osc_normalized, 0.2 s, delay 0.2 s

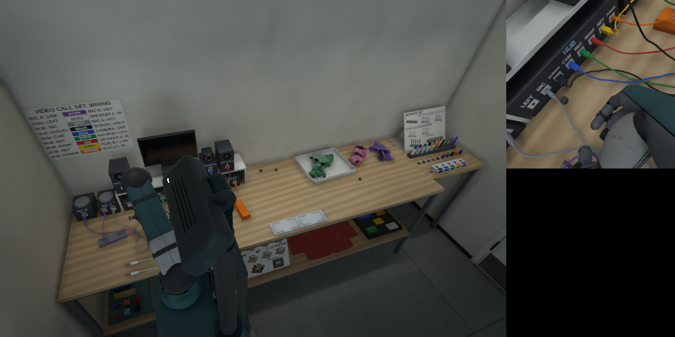R 240 -561 123, 72 -43 -55, -70 -39 -60, 16, tips 17 25 106, 17 69 108, 6 44 74. Base. Camera 6 494 1282, -27 -70 -66, -94 34 3

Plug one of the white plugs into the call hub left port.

[0.001, 0.243, -0.061, -0.112, 0.200, 0.295, 0.67, 0.000, 0.000, 0.000, 0.000, 0.000, 0.000, 0.000, 0.000, 0.000, 0.000, 0.000, 0.000]
